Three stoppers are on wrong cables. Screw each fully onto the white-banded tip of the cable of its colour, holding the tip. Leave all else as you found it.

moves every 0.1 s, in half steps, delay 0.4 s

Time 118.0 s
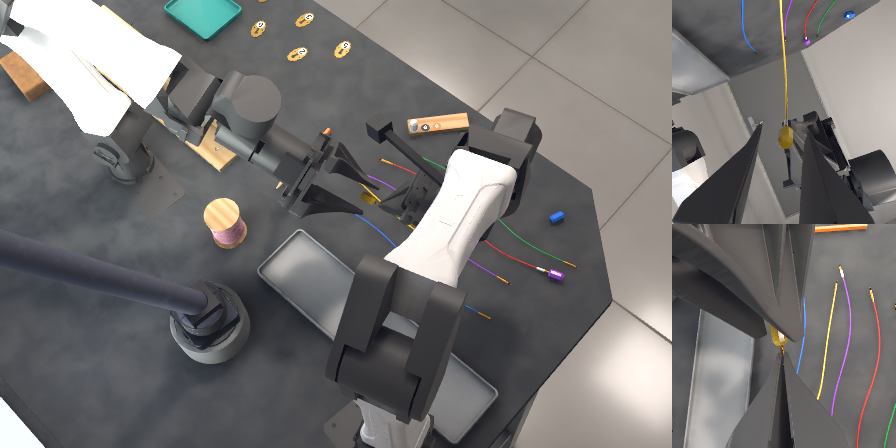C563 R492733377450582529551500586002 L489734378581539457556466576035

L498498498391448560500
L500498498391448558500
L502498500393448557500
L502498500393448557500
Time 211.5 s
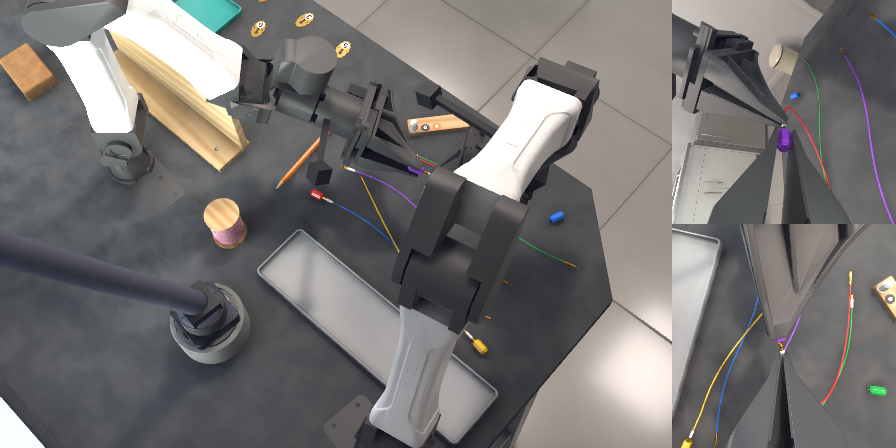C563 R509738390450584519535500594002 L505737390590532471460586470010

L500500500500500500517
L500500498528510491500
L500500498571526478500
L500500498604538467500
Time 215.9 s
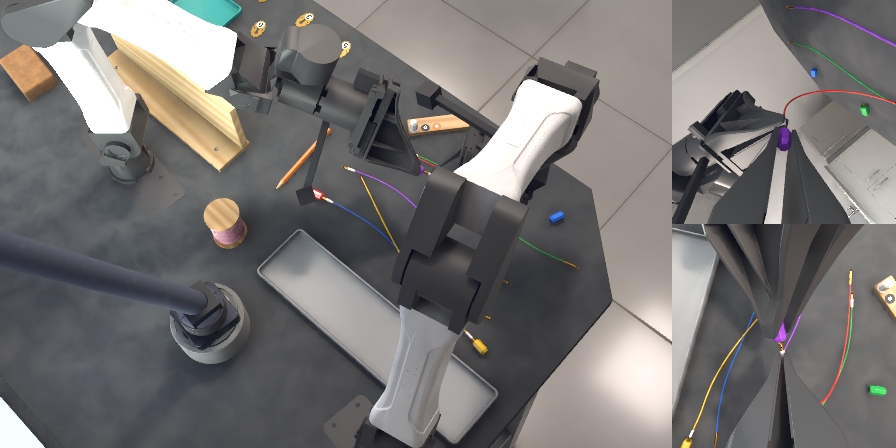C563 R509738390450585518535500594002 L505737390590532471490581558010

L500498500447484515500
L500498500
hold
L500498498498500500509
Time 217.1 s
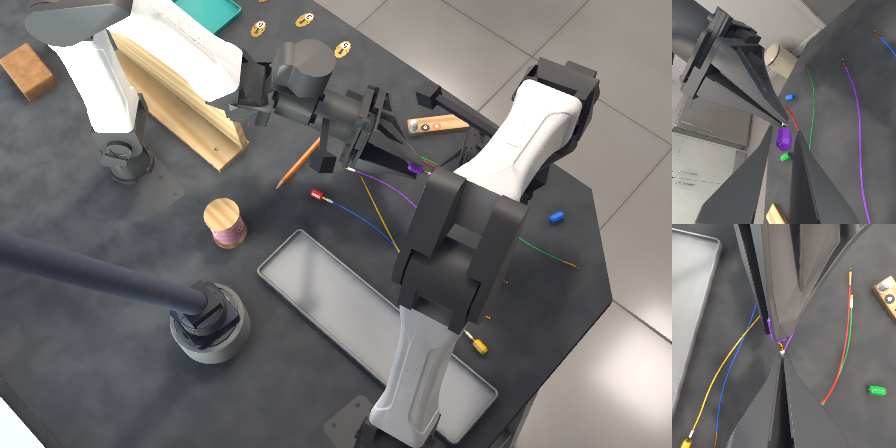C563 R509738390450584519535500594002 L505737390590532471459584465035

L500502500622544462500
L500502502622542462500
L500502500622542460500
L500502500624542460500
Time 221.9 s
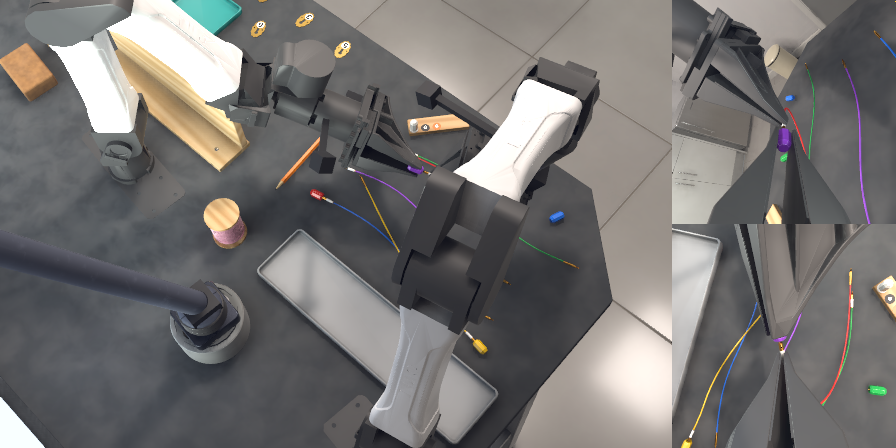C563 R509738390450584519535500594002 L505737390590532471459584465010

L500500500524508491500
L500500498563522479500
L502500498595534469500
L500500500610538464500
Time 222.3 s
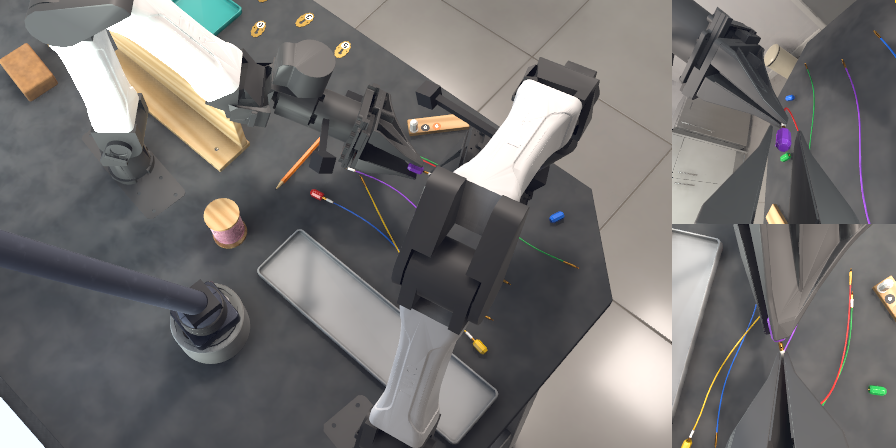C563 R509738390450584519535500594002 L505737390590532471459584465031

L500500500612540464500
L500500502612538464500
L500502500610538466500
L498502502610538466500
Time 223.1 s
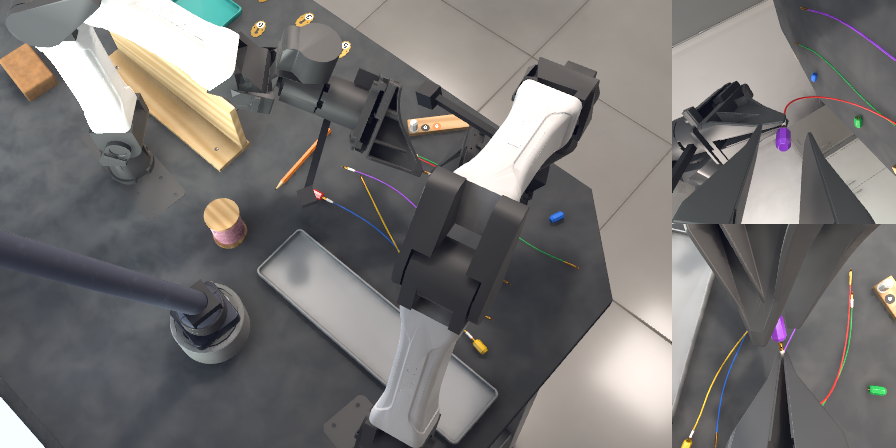C563 R509738390450584519535500594002 L505737390590532471501566575035

L498500504612538464500
L498500504612540464500
L500498502612540462500
L502498502610538462500
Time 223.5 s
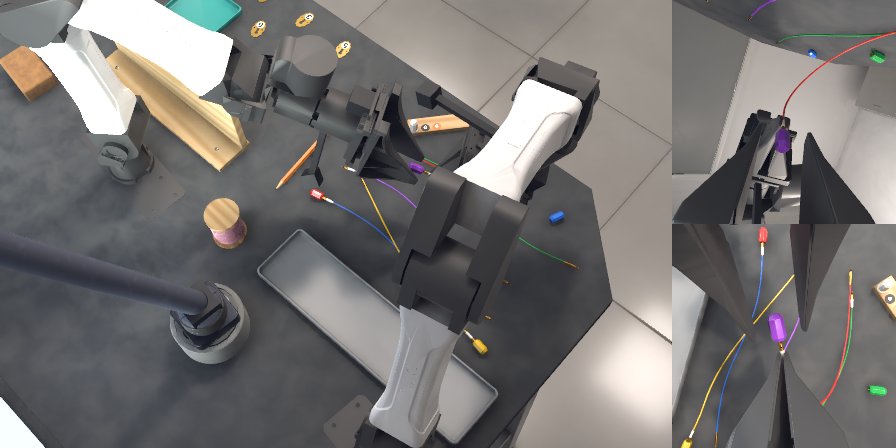C563 R509738390450584519535500594002 L505737390590531471532498595035

L502498502610538462500
L502498502610538464500
L502496502610538464500
L502496502610538462474
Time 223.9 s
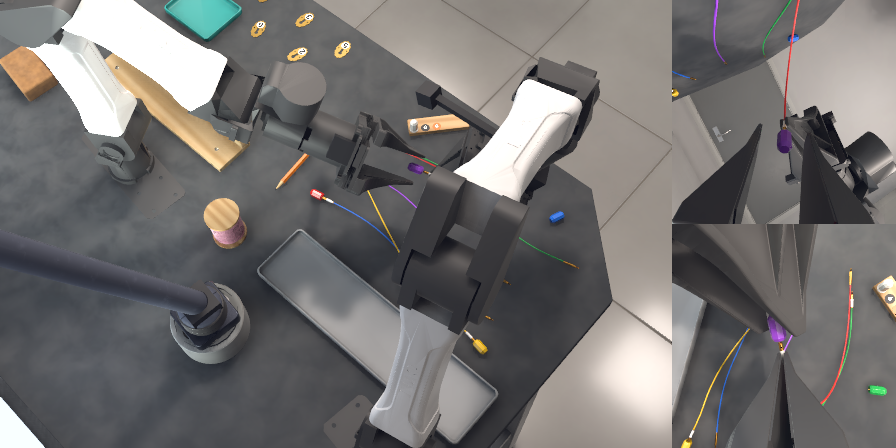C563 R509738390450584519535500594002 L505737390590532470543424548035

L500498500585530472500
L500498498547518484500
hold
L500500500504502498497
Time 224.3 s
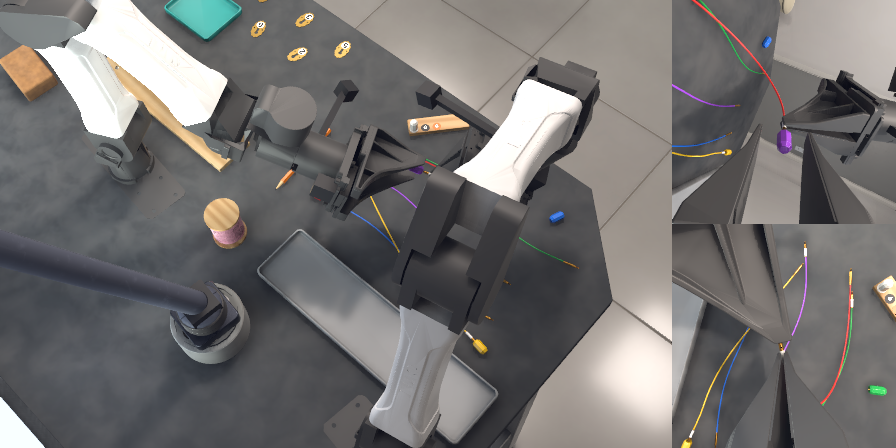C563 R509738390450584519535500594002 L505737391590532471525407475035

hold
hold
L500500500472490507500
L500500500429474522500
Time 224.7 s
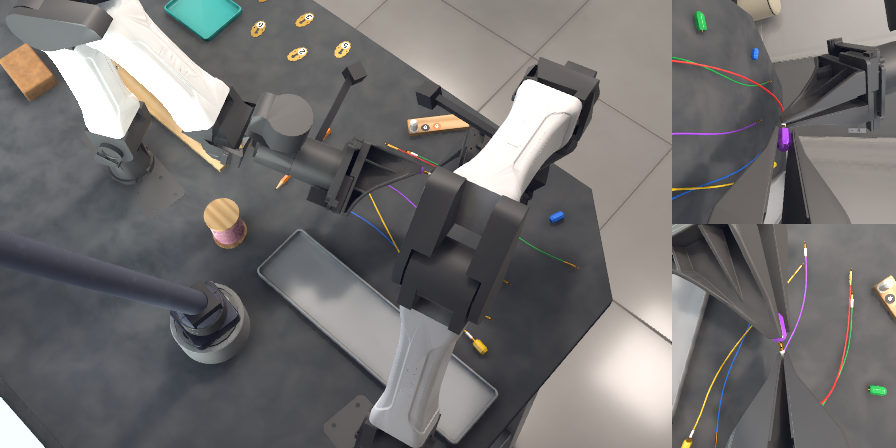C563 R509738390450584518535500594002 L505737391590532471516412455011

L500500502394462535500
L498500500382458540500
L498500498378456540500
L498500498376456540500
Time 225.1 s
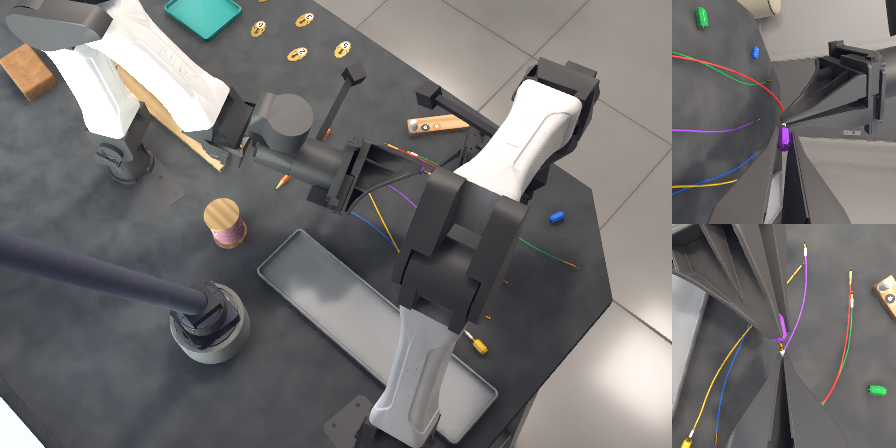C563 R509738390450585519535500594002 L505737390590531470524407473010

L498500498378456540500
L498498498378458540500
L498498498376458540500
L498498498376456540500
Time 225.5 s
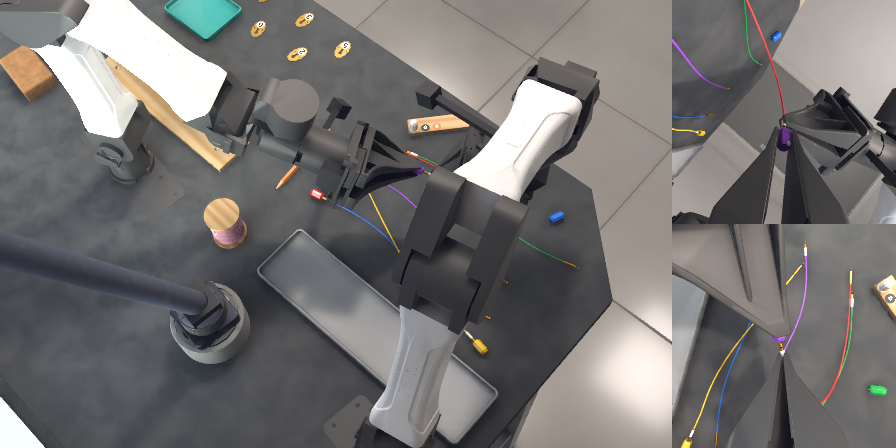C563 R509738390450585518535500594002 L505737390590531471543434561010

L498498498378456540500
L500498500378456540500
L500498500378458540500
L500498500378458538500
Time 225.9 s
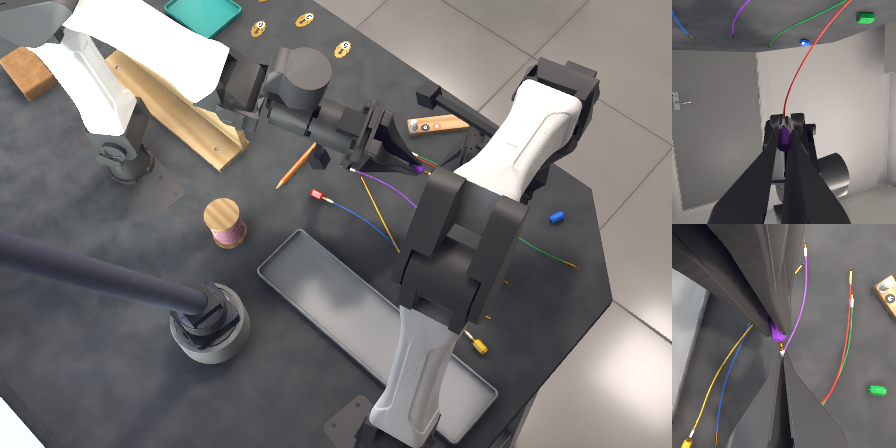C563 R509738390450584519535500594002 L505737390590531471531500595010

L500498500376458538500
L500498500378458538500
L500498502376458538500
L500498502378458538500
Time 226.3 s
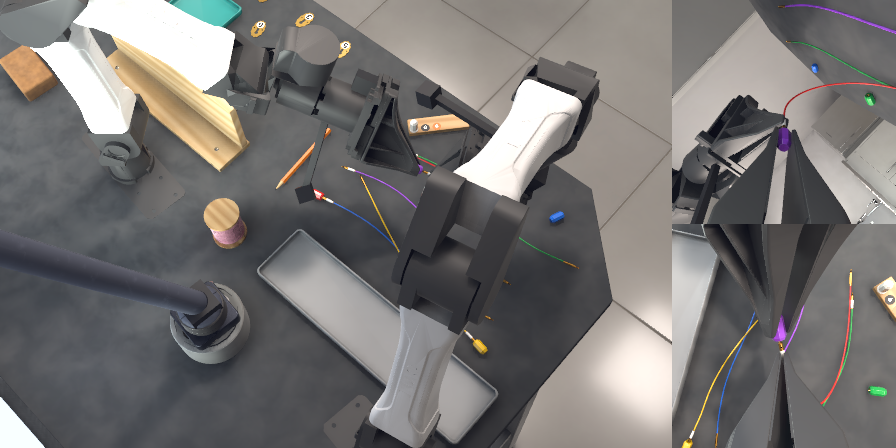C563 R509738390449584519535500594002 L505737390590532471495574567010

L496496502403468531500
L490494504447482517500
L488496505
L492496502496498500500
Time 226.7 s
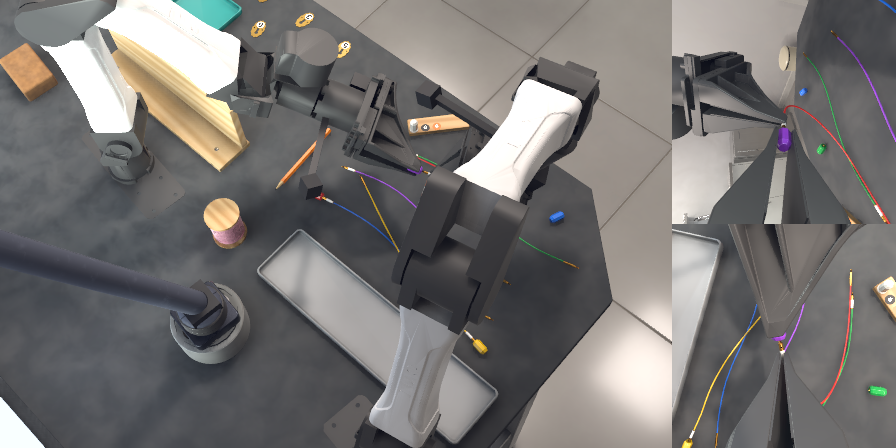C563 R509738390450584519535500594002 L505736390590532471462591481010

hold
L500496500
hold
L488492505
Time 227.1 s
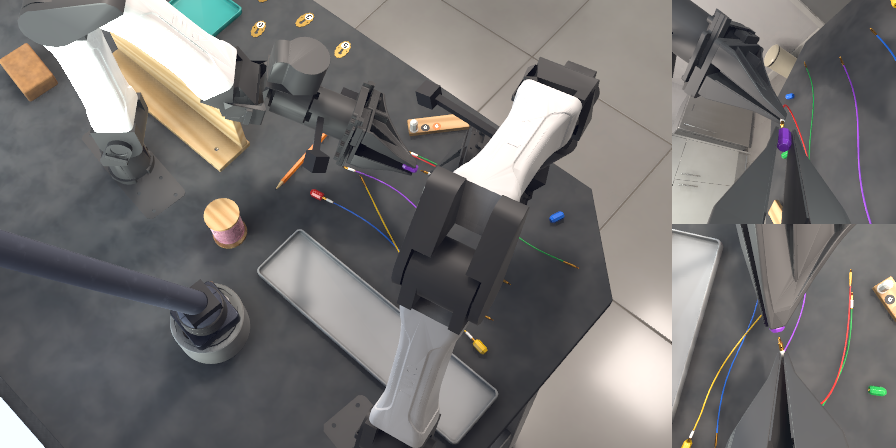C563 R509738390450584519535500594002 L503736391590532471459585466010

L470486507
R506504496504492494500 L444480509500500502500
R512506491507480490500 L418478508500500504500
R517506489515464483500 L400478501500500508500
R521508485519448477500 L389484492499500510500
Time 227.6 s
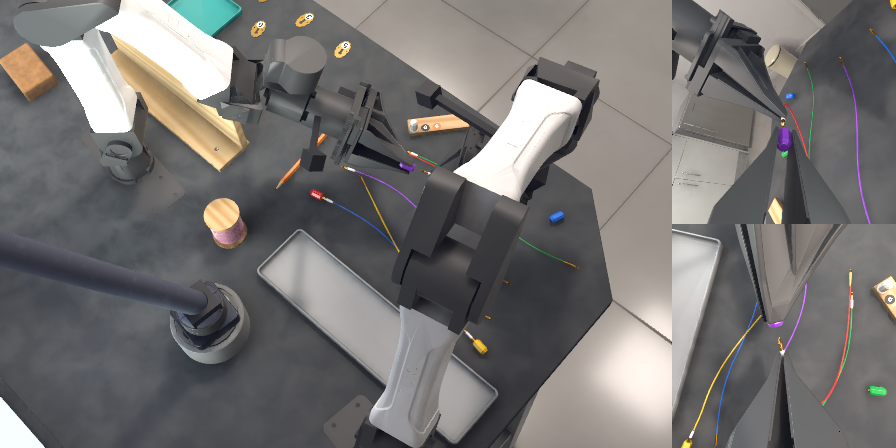C563 R509738390450584519535500594002 L501735391590531471460585466010

R525506483521438473500 L387490486501500512500
R529502481521434473500 L387496482501500514500
R531496478521434473500 L399498483501500514500
R531496478519434473500 L419498488501500512500
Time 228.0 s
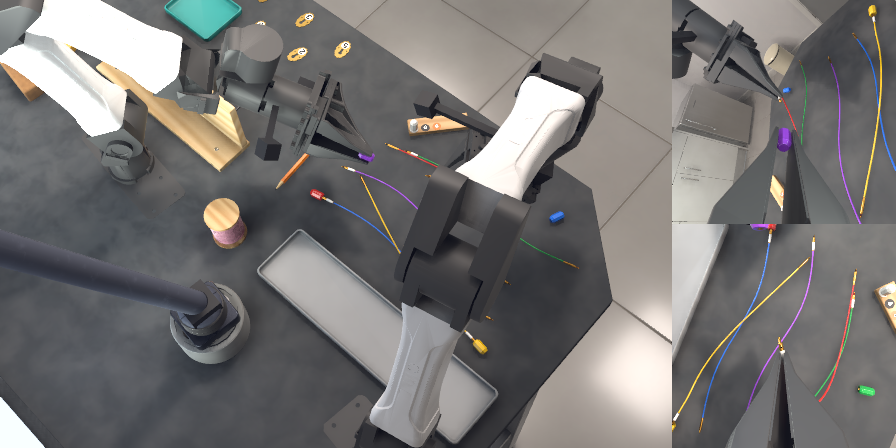C563 R512739388455588515510488599002 L481729391589534471457583466010

R531496476519432473500 L446498493
R529500477517430475500 L472502497500500504500
R529504477515430475500
R529508479513430475500
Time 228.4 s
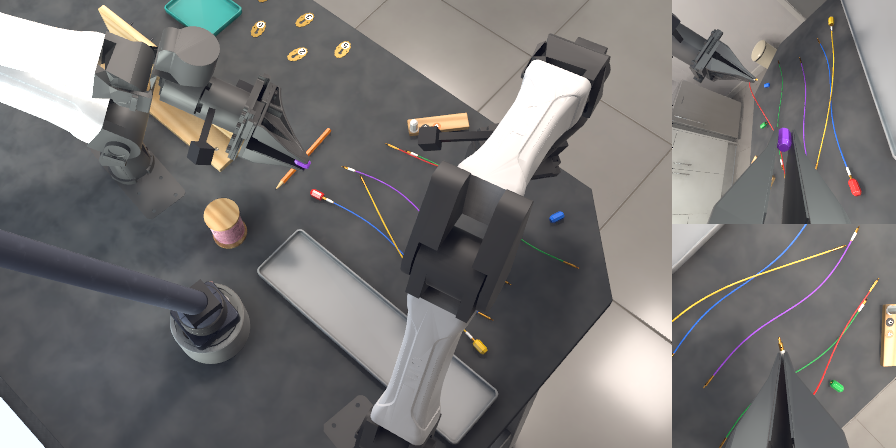C563 R517739385465593512471477593002 L465728389587540470451581467010

R529508479509428478500
R531508478507426480500
R531512478505428482500
R531516476501426482500
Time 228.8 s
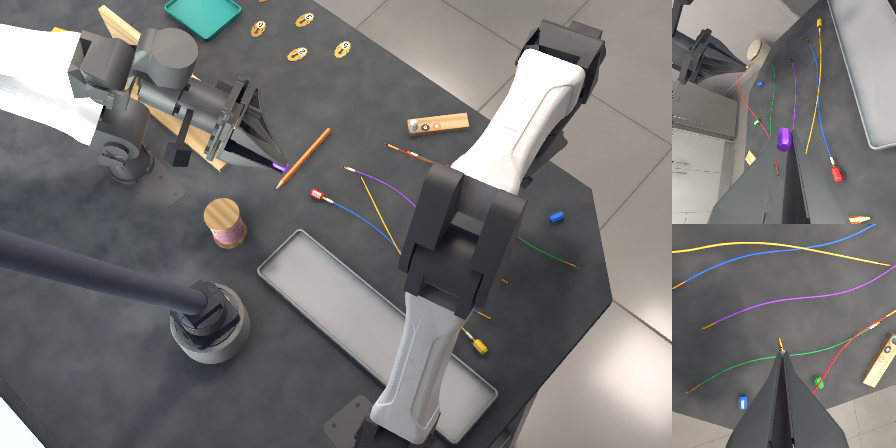C563 R522739380476597508430477568002 L462728388586541470450580467010

R531520476499426484500
R531524478499426484500
R531526480499426484500
R531530480499426484500
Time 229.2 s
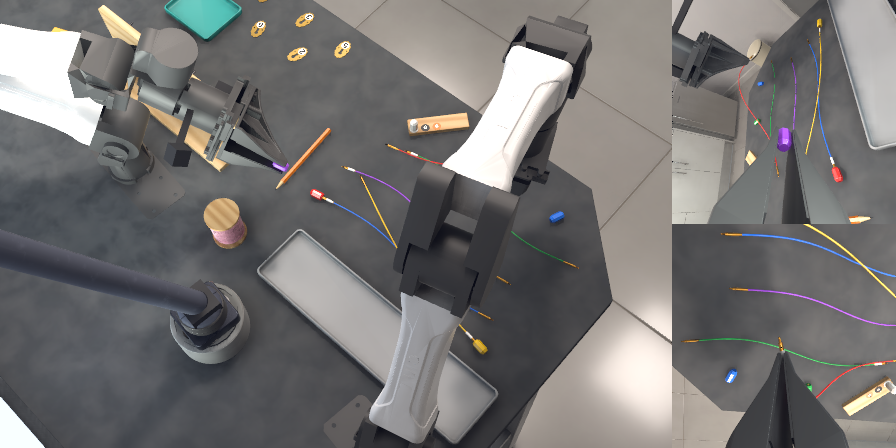C563 R528742376485599502405485527002 L462728388586541470450580467010

R531534480497426484500
R529538481495426486500
R529540479491426486500
R531542478489426487500
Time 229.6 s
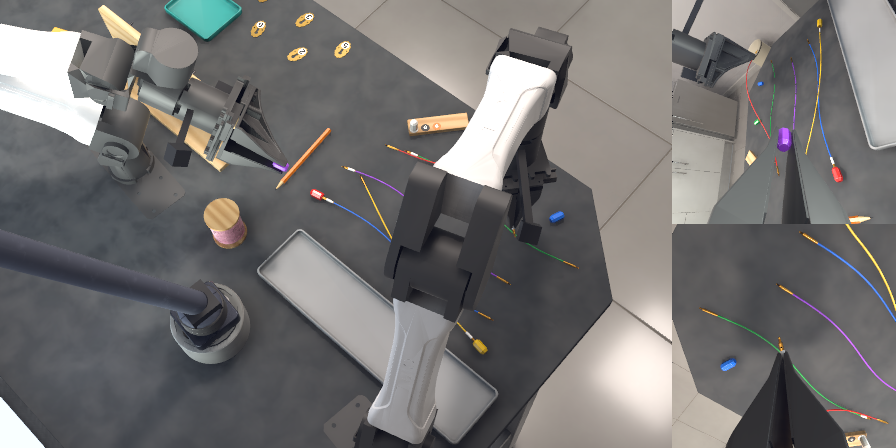C563 R534747372497600495403496474002 L462728388586541470450580467010

R531544478489430487500
R529544481491436488500
R521544485492454492500
R512546491496470494500
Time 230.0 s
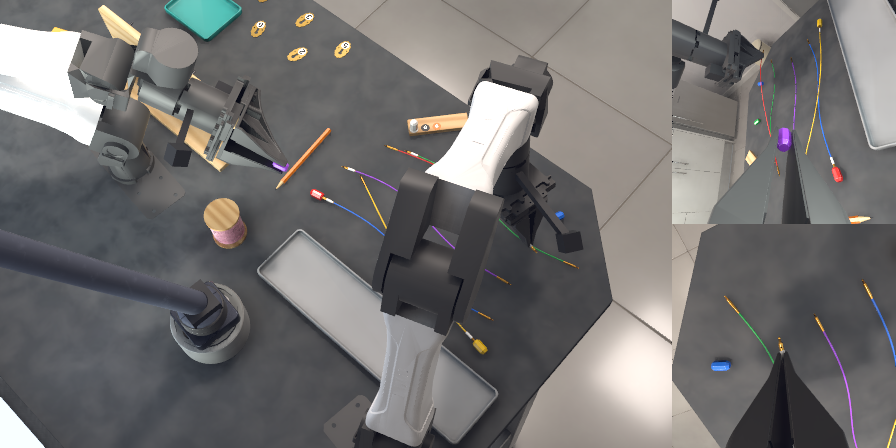C563 R539754368507599491422500437002 L462728388586541470450580467010

R506540496498486496500
R504534498498494498511
R502522500
hold
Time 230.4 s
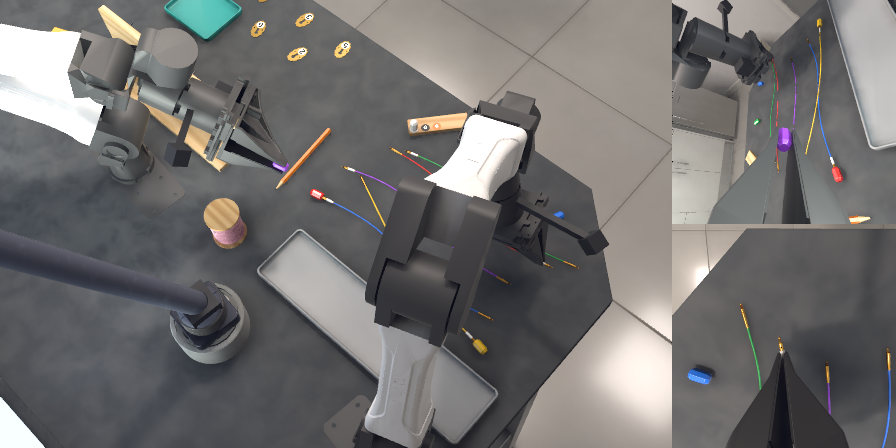C563 R542763365515598490446500416002 L462728388586541470450580467010

R502504500
hold
hold
hold
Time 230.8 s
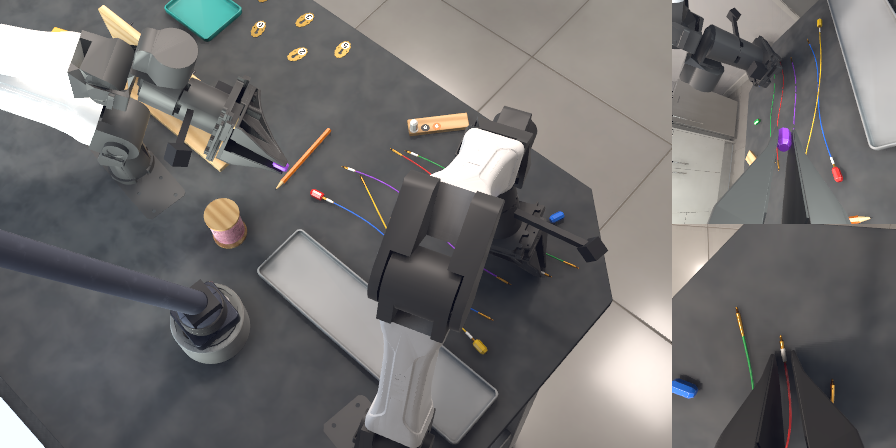C563 R543767365516598490448500415013 L462728388586541470450580467010

hold
R502486500
R502470500500500498500
R500450504502504498500
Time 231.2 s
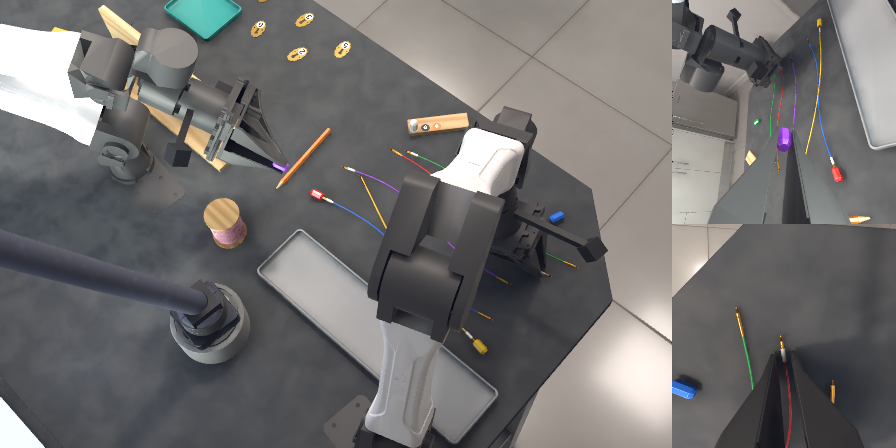C563 R543767365516598490448500415013 L462728388586541470450580467010

R494442506504514500504
R483446515508530502500
R467458524512548501504
R455468530516562503500
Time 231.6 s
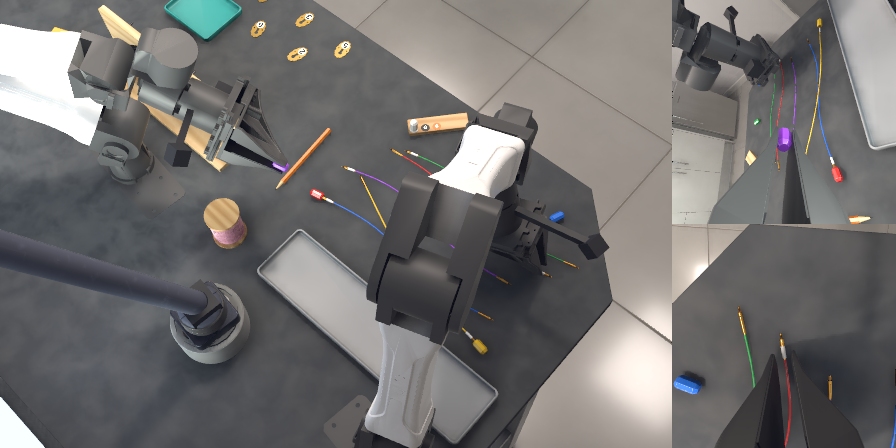C563 R543763365516598490447500415013 L462728388586541470450580467010

R450476533516570505500
R448478535516574507500
R446482535514574507500
R446484535512576507500
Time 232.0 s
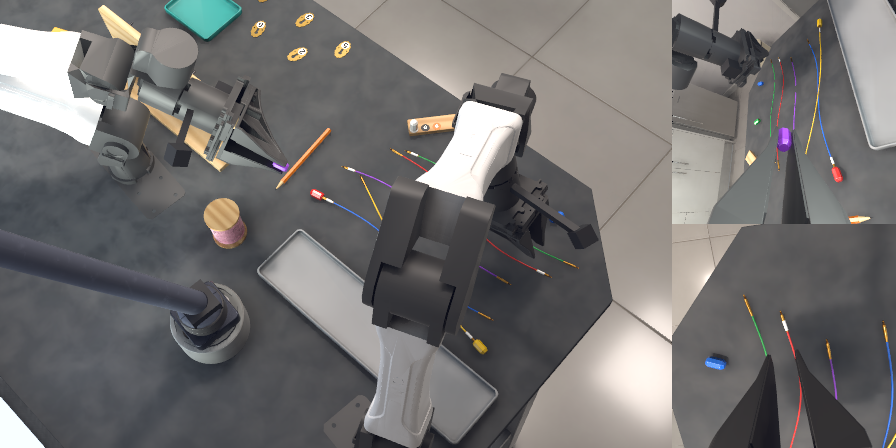C563 R537753370512599494423506437019 L462728388586541470450580467010

R446486535510576509500
R448488535509576512500
R448490535509576512500
R450492535507576512500
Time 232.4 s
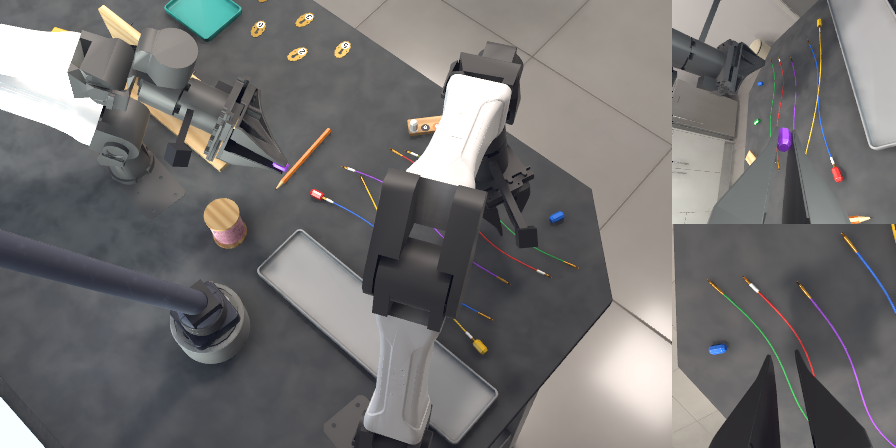C563 R528750376507600499403507475019 L462728388586541470450580467010

R450492535507576512500
R448494535505576514500
R446498535503576514500
R448502535501574516500
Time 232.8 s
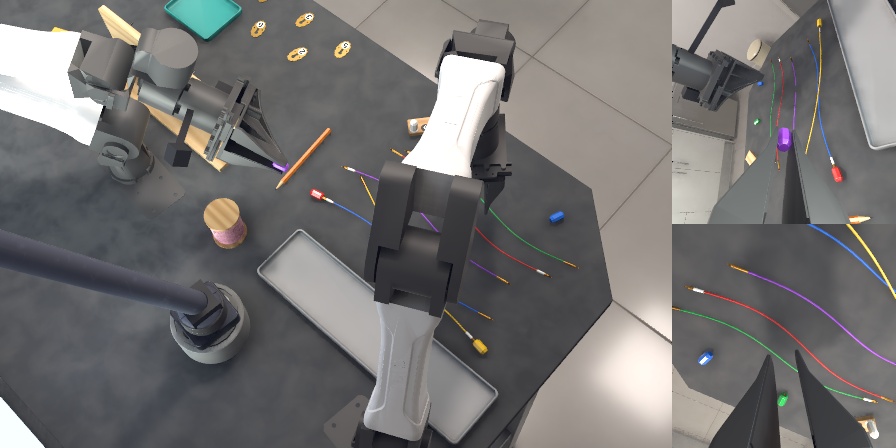C563 R519748382501600503403500524019 L462728388586541470450580467010

R448504537501574516500
R448506537499574516500
R446510537497576518500
R446512537495576518500
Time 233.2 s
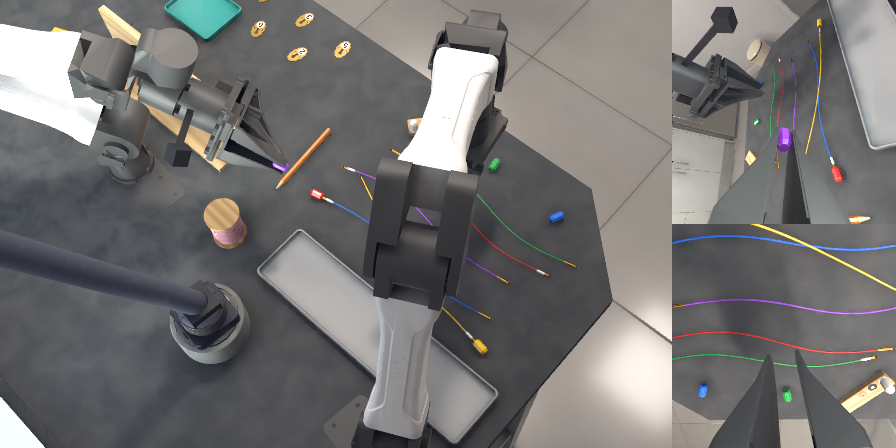C563 R509748389495600506426492567019 L462728388586541470450580467010

R446514537495574520500
R444514539493572520500
R444514539493572520500
R446514537491572520500
